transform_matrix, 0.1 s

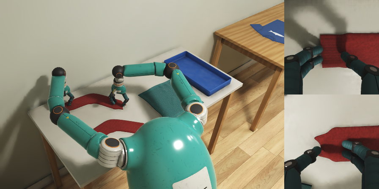R 547 -33 827, 0 0 -100, 79 61 0, 42, tips 0 -30 146, 12 29 147, -12 29 147. L 683 262 823, -1 0 -100, 3 -100 0, 36, tips 0 27 146, 12 -26 147, -12 -26 147. Base. Camera -572 528 1976, 64 -41 -65, -51 -86 5
right matrix: -0.612 0.791 -0.001 0.547 0.791 0.612 -0.005 -0.033 -0.003 -0.004 -1.000 0.827; gripper: 0.042; thumb: 0.000 -0.030 0.146; index: 0.012 0.029 0.147; middle: -0.012 0.029 0.147
left matrix: 1.000 0.030 -0.006 0.683 0.030 -1.000 0.002 0.262 -0.006 -0.002 -1.000 0.823; gripper: 0.036; thumb: 0.000 0.027 0.146; index: 0.012 -0.026 0.147; middle: -0.012 -0.026 0.147
base: 0.000 0.000 0.000

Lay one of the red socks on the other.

right matrix: -0.612 0.791 0.000 0.547 0.791 0.612 -0.004 -0.033 -0.003 -0.002 -1.000 0.816
left matrix: 1.000 0.029 -0.005 0.683 0.029 -1.000 0.002 0.262 -0.005 -0.002 -1.000 0.813
